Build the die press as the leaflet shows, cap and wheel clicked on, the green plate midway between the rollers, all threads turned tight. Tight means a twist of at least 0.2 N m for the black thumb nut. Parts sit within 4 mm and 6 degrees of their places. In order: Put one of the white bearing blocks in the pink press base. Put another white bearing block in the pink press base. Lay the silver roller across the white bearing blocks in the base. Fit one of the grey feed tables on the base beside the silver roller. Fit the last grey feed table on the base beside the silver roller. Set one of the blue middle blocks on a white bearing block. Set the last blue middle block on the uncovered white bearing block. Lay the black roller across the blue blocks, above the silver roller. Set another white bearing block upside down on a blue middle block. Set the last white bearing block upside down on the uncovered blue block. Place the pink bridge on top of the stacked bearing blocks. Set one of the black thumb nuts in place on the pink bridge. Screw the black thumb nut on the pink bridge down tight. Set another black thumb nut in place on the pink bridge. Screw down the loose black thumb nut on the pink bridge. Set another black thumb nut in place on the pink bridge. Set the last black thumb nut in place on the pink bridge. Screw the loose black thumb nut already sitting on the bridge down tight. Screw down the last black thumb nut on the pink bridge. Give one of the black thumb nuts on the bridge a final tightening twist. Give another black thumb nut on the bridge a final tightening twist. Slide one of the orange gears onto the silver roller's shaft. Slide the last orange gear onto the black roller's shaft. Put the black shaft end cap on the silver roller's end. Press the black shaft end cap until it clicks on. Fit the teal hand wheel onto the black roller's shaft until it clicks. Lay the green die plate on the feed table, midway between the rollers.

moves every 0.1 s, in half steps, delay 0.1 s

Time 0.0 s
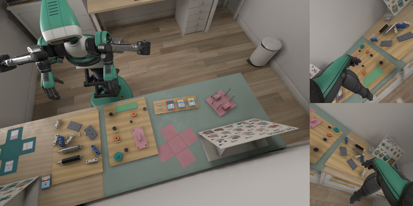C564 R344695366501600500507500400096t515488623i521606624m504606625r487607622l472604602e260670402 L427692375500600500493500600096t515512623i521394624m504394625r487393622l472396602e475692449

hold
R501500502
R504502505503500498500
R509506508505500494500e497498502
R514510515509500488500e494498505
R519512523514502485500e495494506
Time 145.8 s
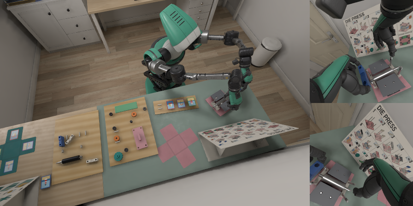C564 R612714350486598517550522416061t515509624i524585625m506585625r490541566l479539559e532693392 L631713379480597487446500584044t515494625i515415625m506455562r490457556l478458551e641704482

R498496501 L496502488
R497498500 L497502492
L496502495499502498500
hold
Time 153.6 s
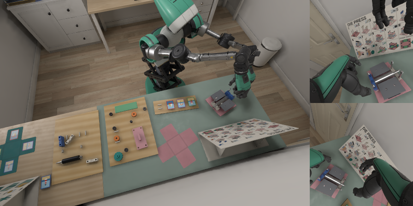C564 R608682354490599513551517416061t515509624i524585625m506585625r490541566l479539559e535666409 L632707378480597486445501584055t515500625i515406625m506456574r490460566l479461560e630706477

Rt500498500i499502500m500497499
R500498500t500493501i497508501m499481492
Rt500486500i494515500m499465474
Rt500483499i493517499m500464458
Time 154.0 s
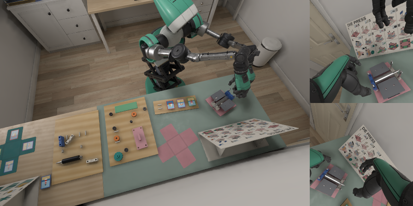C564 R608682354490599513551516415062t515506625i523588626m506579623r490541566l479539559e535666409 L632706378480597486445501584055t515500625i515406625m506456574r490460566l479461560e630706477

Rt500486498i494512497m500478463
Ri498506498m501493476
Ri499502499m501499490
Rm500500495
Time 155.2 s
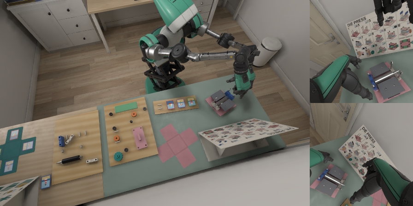C564 R608681354489599513551516416070t515488623i515603625m506544575r490541566l479539559e535666409 L632706378480597486445501584095t515512623i523395624m506408626r490460566l479461560e630706477

hold
hold
R499506498500496497500t501502501i500498501 L506500498502496499500t500494501i500502500m500501499
R493514498501490494500t501507502i500495501 L515500494503490498500t500488501i500507501m500508499
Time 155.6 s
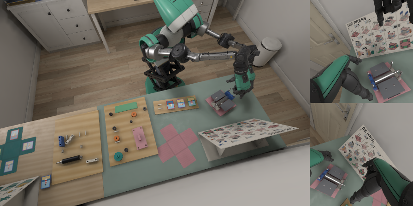C564 R608681355490599513551516416070t515488623i515603625m506544575r490541566l479539559e535666409 L632706378480597486445501584096t515512623i524394624m507394626r490460566l479461560e630706477

R481530491504482492500t500510501 L525502487505484494500t500484501i500512501m500512500
R476540488504476489500t500506501i500496500 L534504482507478490500t500487500i500514500m500513500
R472546489505472486500t500503500i500498500 L541506482509472488500t500487500i500512500m500513500
R473546490506470485500t500501500 L546506481510470487500t500486500i500512500m500512500
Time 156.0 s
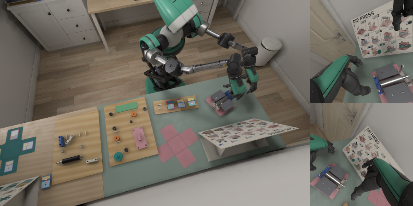C564 R605687353494599513562514422060t515495624i515597626m506544575r490541566l479539559e525679393 L637707376485598488436500577076t515497624i524406625m506405625r490460566l479461560e628703474

R473548490506468485500 L549506482510468487500t500492500i500513500m500512500
R472548489506468485500t500501499 L547506480510470487500t500494500i500511500m500511500
R470550487506468485500t500502500i500496500m500500499r500500499 L546506481510472487500t500497500i500505500m500505500
R473548487506470485500t500501500i500500499m500500499r500499500 L540504483509474488500t500501500i500500501m499500500
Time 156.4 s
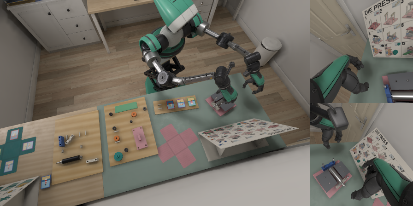C564 R599699350502599516581508442057t515497624i515596626m506544575r490541566l479539559e514694383 L649709371497600494419501559047t515484624i524423625m506422625r490460566l479461560e623696467

R474546489506472485500t500505501i500496501r500500499 L530502487506480491500t500493499i500503499m500503499r500500499l500500499
R476540491505474486500t499500500i500502500m500500501r500499500 L518500491502486493500t500499500i500502500m500502500r499500500
R482530493503480490500t500499500m500500501 L508500497t500494499i500504499m500503499r500500499
R489518496504486495500 L503500500t500502501i500499501m500500501r500500501
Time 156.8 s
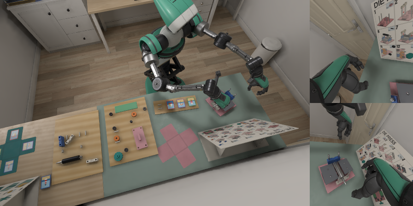C564 R593708348509597521591501459054t515500625i515594626m506544574r490540566l479539559e505705380 L655709368502600498412503547041t515481624i524425625m506424625r490460566l479461559e615690460

R496508498 Li500499500
Rr500501500
hold
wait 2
B500499499
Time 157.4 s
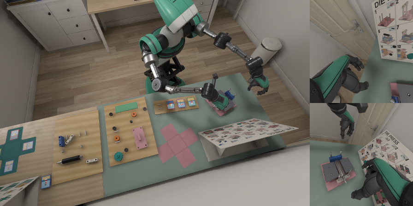C564 R593710347509597523593500463056t515498625i515595626m506544575r490540566l479539560e504707380 L656710369503600498412503547043t515483625i524424625m506424626r490460566l479461559e615690460

B500495496
B500488492
L495498496502500499500 B500482487
B500476483
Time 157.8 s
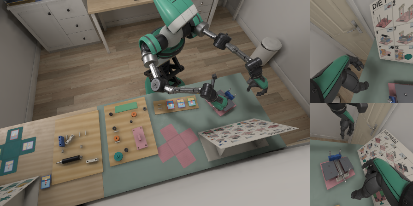C564 R590710346509597522593500462056t515498625i515595626m506544575r490540566l479539560e501707379 L653710366502600498412503548043t515483625i524424625m506424626r490460566l479461559e612690458

B500470478
B499464475
B499459471
R494500499499500498500 B499455467
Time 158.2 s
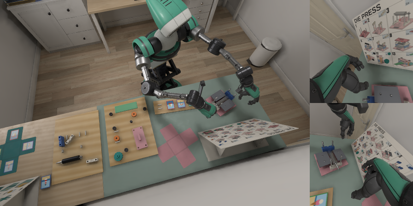C564 R570710333510597522590500456056t515498625i515595626m506544575r490540566l479539560e483707372 L634710350503600498416503554043t515483625i524424625m506424626r490460566l479461559e599690444

B498451464
B498446461
B498442458
B498439456
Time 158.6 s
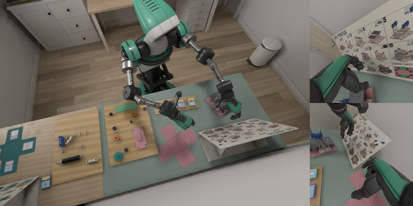C564 R534710316513597520585500447056t515498625i515595626m506544575r490540566l479539560e452707364 L600710326502600498422503562043t515483625i524424625m506424626r490460566l479461559e575690423

B498436454
B497434452
B497433451
B497432451
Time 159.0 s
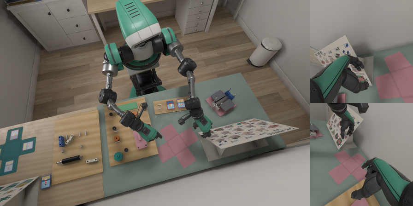C564 R486710299516597518577500436056t515498625i515595626m506544575r490540566l479539560e412707359 L553710300502600498431503573043t515483625i524424625m506424626r490460566l479461559e542690400

B497431450
B497431450
L500498503 B497432450
B497433451
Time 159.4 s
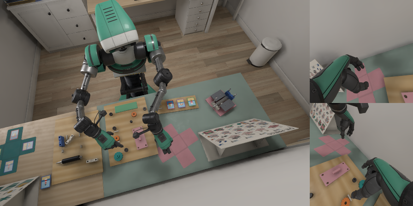C564 R439710290518597516568499426056t515498625i515595626m506544575r490540566l479539560e368707359 L505710282502600497441503581043t515483625i524424625m506424626r490460566l479461559e502690380

B498435453
B498437455
B498440456
B498443458
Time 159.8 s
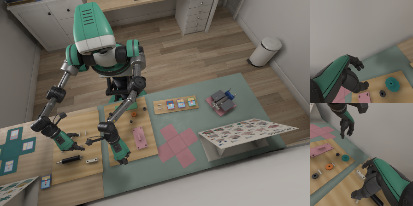C564 R379710288521597513555499416056t515498625i515595626m506544575r490540566l479539560e326707366 L443710269502600497455503589043t515483625i524424625m506424626r490460566l479461559e462690367

B498446461
B499450465
B499456468
B499461471
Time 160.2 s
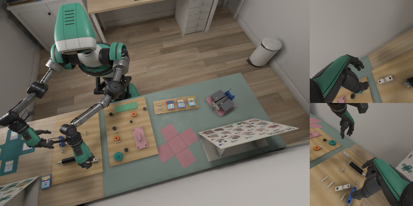C564 R336710292522597510544499410056t515498625i515595626m506544575r490540566l479539560e292707376 L397710266501600497466503594043t515483625i524424625m506424626r490460566l479461559e428690361

B499466475
B500471480
B500477484
R504498499 B500483487
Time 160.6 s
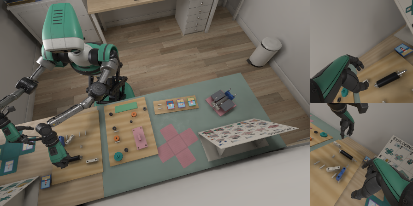C564 R309710297523597508537499407056t515498625i515595626m506544575r490540566l479539560e271707384 L367709266501600497473504596043t515483625i524424625m506424626r490460566l479461559e405690359

B500490492
hold
hold
hold
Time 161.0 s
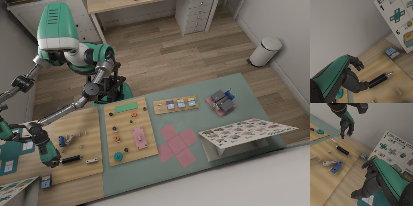C564 R299710300523597508535499406056t515498625i515595626m506544575r490540566l479539560e264707388 L357709267501600497476504597043t515483625i524424625m506424626r490460566l479461559e398690359

hold
hold
R512508499 L495524504
R530520497 L495550504
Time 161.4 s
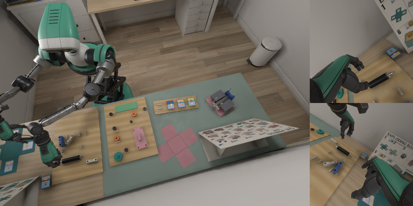C564 R300710299523597508535499406056t515498625i515595626m506544575r490540566l479539560e265707387 L358710267501600497476503597043t515483625i524424625m506424626r490460566l479461559e398690359

R556538491 L498564504
R573552488 L495558504
R583558488 L497536502
R584560490
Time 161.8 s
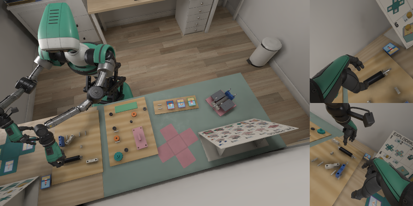C564 R309716298523597508535500406056t515498625i515595626m506544575r490540566l479539560e269712386 L357720268501600497476503597043t515483625i524424625m506424626r490460566l479461559e401698358

R576554491 L500498503
R564544492500498500500
R542530493
R525518497
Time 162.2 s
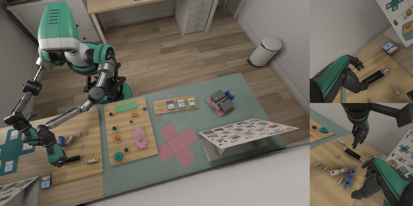C564 R327729295522597509536500407056t515498625i515595626m506544575r490540566l479539560e276717384 L357723268501600497476503597043t515483625i524424625m506424626r490460566l479461559e402699358

R510506500
R503500500
hold
hold
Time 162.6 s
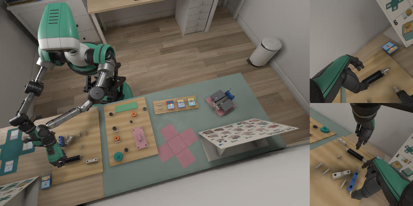C564 R330732295523597509536500407056t515498625i515595626m506544575r490540566l479539560e278718384 L357723268501600497476503597043t515483625i524424625m506424626r490460566l479461559e402699358

hold
R504512502
R507528502500502500500
R511542504
R512548506499502498500
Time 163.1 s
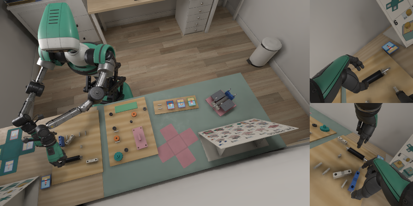C564 R331736295523597508535500406056t515498625i515595626m506544575r490540566l479539560e278719384 L357723268501600497476503597043t515483625i524424625m506424626r490460566l479461559e402699358

R508538504
R505522504t500501500i500498500
R504510502t500504500i500496500
R503506500
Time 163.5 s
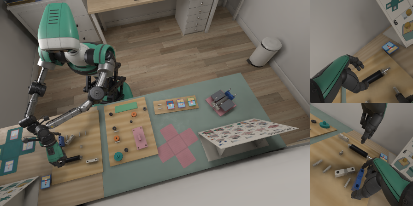C564 R333743296523597508535499406055t515499625i515594626m506544575r490540566l479539560e278724386 L357723268501600497476503597043t515483625i524424625m506424626r490460566l479461559e402699358

Rt500503500i500497500
Rt500503500i500496500
Rt500503500
Rt500503500i500496500
Rt500503500i500496500
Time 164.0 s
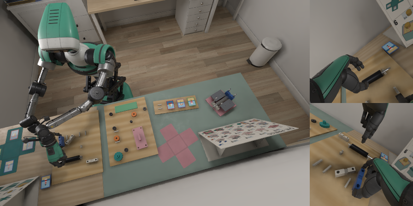C564 R333743296523597508535499406046t515504625i516588626m506544575r490540566l479539560e278724386 L357723268501600497476503597043t515483625i524424625m506424626r490460566l479461559e402699358

Rt500503500
Rt500504500i500496500m500500499
Rt500516499i500485499m500500497r500500497l500500498
Rt501527498i502474497
Rt501529497i502472496m500500497r500500497l501500497
Rt502530496i503469495m500500497r500500497 L498502501
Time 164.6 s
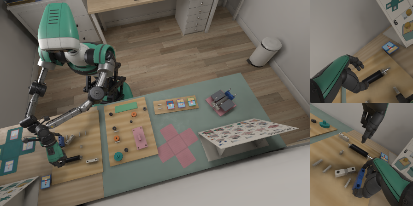C564 R333743296523597508535499406043t515507625i515586625m506544572r490540564l479540558e278724386 L357723268501600497476503597043t515483625i524424625m506424626r490460566l479461559e402699358

R498492501m500500497r500500497l501501498 L498522501
R498482501m500500497r500500497l500500498 L500542500
R500462503m500500497r500500497l500500498 L503546500
R499444506e494470492 L501538502
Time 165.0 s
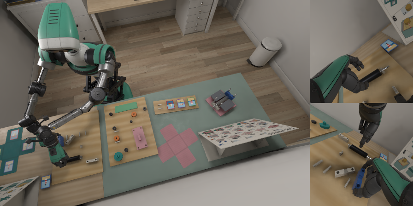C564 R333741296523597508535499406043t515507625i516586625m506544568r490540560l479540555e278724386 L357729268501600497476503597043t515483625i524424625m506424626r490460566l479461559e402702358

R491428522m500500497r500501497l500501498 L501520502
R483422540
R474426559m500500497l500501498
R472432566
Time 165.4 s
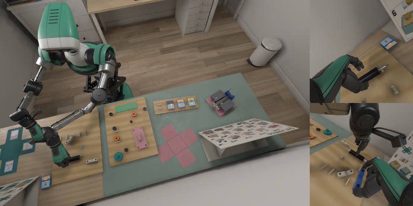C564 R331728300523597507534499406043t515507625i516586625m506544565r490541558l479541553e274719385 L357733268501600497476503597043t515483625i524424625m506424626r490460566l479461559e403705358

R476448555m500501498r499501499l500501498
R483464537
R493482520 L500500500
R498494507r500502499
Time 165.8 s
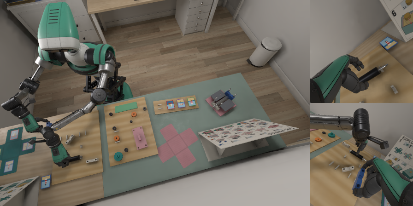C564 R326716312523597507534498406043t515507625i516586625m506545563r490542556l478542551e267718389 L357733268501600497476503597043t515483625i524424625m506424626r490460566l479461559e403705358

hold
hold
hold
L500498500500494500500
L500500500500486500500
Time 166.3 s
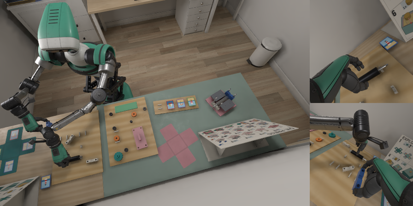C564 R326716312523597507535499406043t515507625i516586625m506545563r490543556l478542551e267717389 L357733268501600497476503597043t515483625i524424625m506424626r490460566l479461559e403705358

L501500502499478498500
L501502502499470498500
L501504502500464500500
L500504500500464500500
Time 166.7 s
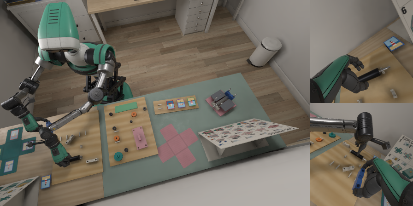C564 R326716312523597508535499406043t515507625i516586625m506545563r490543556l478542551e267717389 L357734268502600497461504592043t515483625i524424625m506424626r490460566l479461559e398703359

L500502500499468498500
L498500501499474498500
L501500502499478498500e423456530
L504500505499484498500e439466528
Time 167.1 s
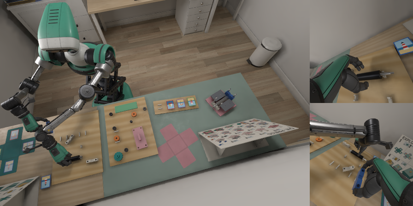C564 R326716312523597508535499406043t515507625i516586625m506545563r490543556l478542551e267717389 L357734268502600497440503580043t515483625i524424625m506424626r490460566l479461559e385697362

hold
L504500502500498500500
L503500500
hold
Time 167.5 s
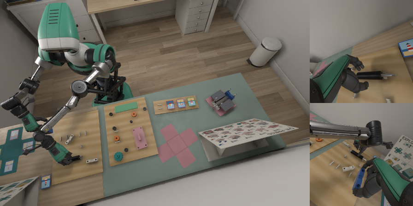C564 R326716312523597507535499406043t515507625i516586625m506545563r490543556l478542551e267718389 L358735268503600497434504575043t515483625i524424625m506424626r490460566l479461559e377692366

hold
Rt503530496
L501500502500498500500
L502500503
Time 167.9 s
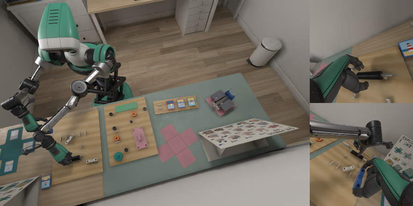C564 R326716312523597507535499406043t515507625i516586625m506545563r490543556l478542551e267718389 L358735268503600497434504575043t515483625i524424625m506424626r490460566l479461559e377692366

L502500503500498500500
hold
hold
L500498500
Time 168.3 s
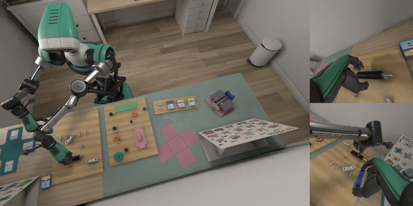C564 R326716312523597508535499406043t516507625i516586625m506545563r490543556l478542551e267718389 L358735268503600497433504575043t515483625i524424625m506424626r490460566l479461559e376692367

hold
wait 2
L501498502500498500500
hold
L501500502
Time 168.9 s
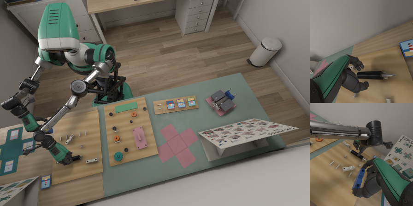C564 R326716312523597507535499406043t516507625i516586625m506545563r490543556l478542551e267718389 L358735268503600497433504574043t515483625i524424625m506424626r490460566l479461559e377692366

hold
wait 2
L501498502500498500500
hold
hold
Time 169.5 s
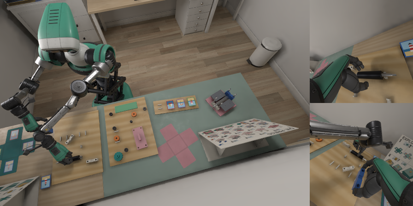C564 R326716312523597507535499406043t516507625i516586625m506545563r490543556l478542551e267718389 L358735269503600497432504574043t515483625i524424625m506424626r490460566l479461559e377692366

hold
L501500502
hold
hold
L501498502499498498500
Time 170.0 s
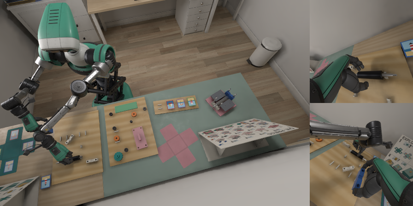C564 R326716312523597508535499406043t516507625i516586625m506545563r490543556l478542551e267718389 L358735269503600497432504573043t515483625i524424625m506424626r490460566l479461559e377692366

hold
L501500502500498500500
hold
hold
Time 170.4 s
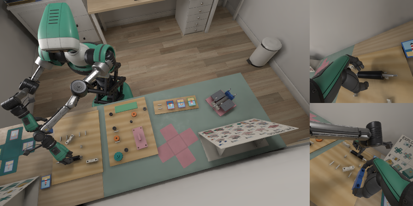C564 R326716312523597507535499406043t516507625i516586625m506545563r490543556l478542551e267718389 L358735269503600497431504572043t515483625i524424625m506424626r490460566l479461559e377692366

hold
R494496495500504500500 L497496500500504503500e544518475
R487494490500508500500 L500492507500508503500e593540458
R481490484500514500500 L515492524501512504500
R472488476500520500500 L523484535499518508500
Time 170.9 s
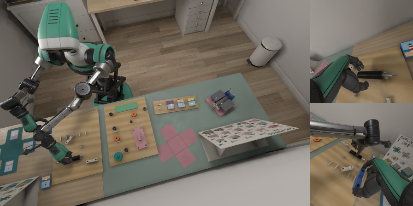C564 R324715311524597507532499405043t516507625i516586625m506545563r490543556l478542551e267717389 L358734270502600497433504574043t515483625i524424625m506424626r490460566l479461559e386696362

R461482467500526500500 L526476545499522508500
R451480461501532502500 L528470554500528510500
R446478458501536502500 L531468559500532513500
R445476456500538500500 L534468559500534513500
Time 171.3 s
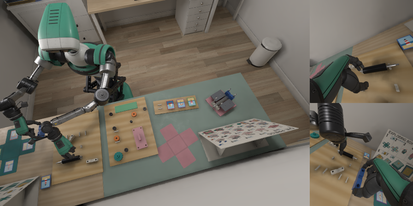C564 R316712304524597503514500401043t516507625i516586625m506545563r490543556l478542551e267713388 L363730279496600495446502584043t515483625i524424625m506424626r490460566l479461559e412705358

R445476453498538501500 L535468561500534513500
R447478455500536503500 L534466562500534513500
R450480460500534503500 L532466561500534513500
R463484470498526501500 L532466561501534512500e578504532
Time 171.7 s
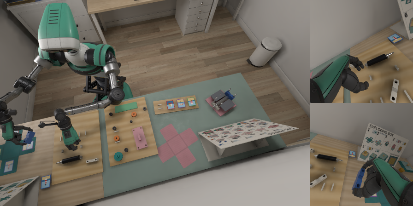C564 R305708294524597497486501401043t516507625i516586625m506545563r490543556l478542551e268707385 L370723292486599496468500595043t515483625i524424625m506424626r490460566l479461559e433710362

R476490481498518501500 L532466561501534512500
R487494492 L532466561500536513500
R497496500500502500500 L532466561500536513500
L532468556500532513500
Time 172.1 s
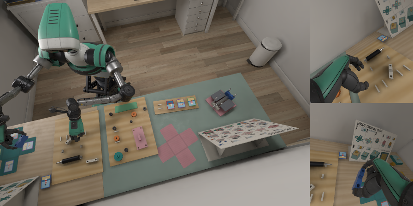C564 R299706289523597494472500404043t516507625i516586625m506545563r490543556l478542551e270703384 L376716305478597499493499600043t515483625i524424625m506424626r490460566l479461559e448712369

L528472551500530513500
R500500500 L521478539500524510500
L515484526501514504500e517506517
L507492512501506502500
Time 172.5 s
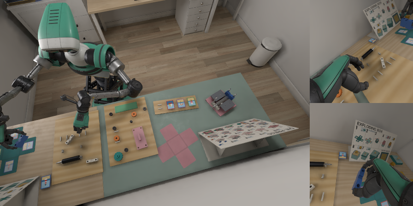C564 R299705289523597494472500404043t516507625i516586625m506545563r490543556l478542551e270703384 L382711316470595504514500599043t515483625i524424625m506424626r490460566l479461559e459712377

hold
hold
hold
hold
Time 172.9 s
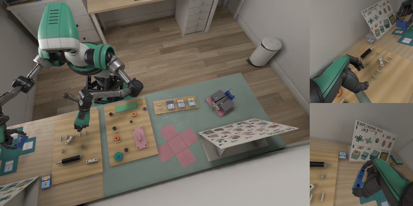C564 R299706289523597494472500404043t516507625i516586625m506545563r490543556l478542551e270703384 L383710317470595505517500599043t515483625i524424625m506424626r490460566l479461559e460713378

Rt501530496
hold
B500504503
B500510509
B500517516
